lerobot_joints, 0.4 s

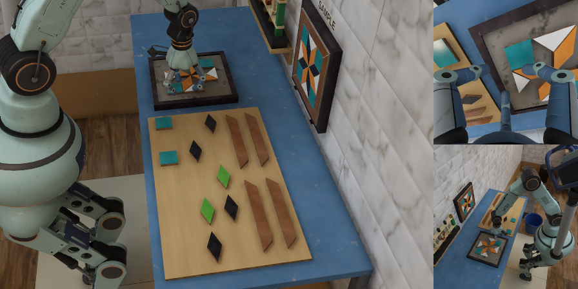R joints -23 24 119 -5 30 -15, 362 169 56, -2 1 -100, 74 67 -1, 61, tips 0 -38 141, 34 20 141, -33 19 140. Torso joints 254. Base. Camera 249 -1085 1003, 13 71 -69, 99 -17 1
{"j1.pos": -23.0, "j2.pos": 24.3, "j3.pos": 118.8, "j4.pos": -5.1, "j5.pos": 29.9, "j6.pos": -14.8, "grip.pos": 43, "thumb_x.pos": 0.0, "thumb_y.pos": -38.3, "thumb_z.pos": 140.8, "index_x.pos": 33.6, "index_y.pos": 19.9, "index_z.pos": 140.9, "middle_x.pos": -33.4, "middle_y.pos": 19.0, "middle_z.pos": 140.3, "t1.pos": 253.7, "forward.pos": 0.0, "left.pos": 0.0, "turn_left.pos": 0.0}

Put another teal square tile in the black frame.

{"j1.pos": -15.6, "j2.pos": 18.9, "j3.pos": 133.3, "j4.pos": -5.9, "j5.pos": 19.6, "j6.pos": -11.9, "grip.pos": 43, "thumb_x.pos": 0.0, "thumb_y.pos": -38.5, "thumb_z.pos": 140.8, "index_x.pos": 34.3, "index_y.pos": 19.4, "index_z.pos": 140.9, "middle_x.pos": -33.1, "middle_y.pos": 19.2, "middle_z.pos": 140.4, "t1.pos": 253.7, "forward.pos": -0.1, "left.pos": 0.0, "turn_left.pos": 0.0}
